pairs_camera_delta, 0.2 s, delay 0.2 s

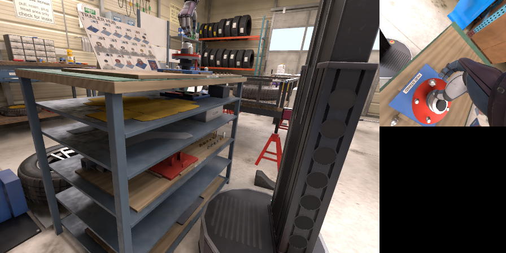R 8 -413 783, 15 79 59, -51 57 -65, 31, tips 13 17 104, 20 61 105, 6 61 105, -8 33 55, -18 33 50. Base. Camera 891, 5 -95 -30

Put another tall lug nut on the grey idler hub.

position x=-8 y=-30 z=+18 rotation rx=-2.2 ry=+3.9 rz=+2.9 grip=-2 thumb thumb_x=+0 thumb_y=+1 thumb_z=+0 index index_x=+0 index_y=-1 index_z=+0 middle middle_x=+0 middle_y=-1 middle_z=+0 ring ring_x=+0 ring_y=+0 ring_z=+0 little little_x=+0 little_y=+0 little_z=+0 | base forward=+0 left=+0 turn_left=+0.0
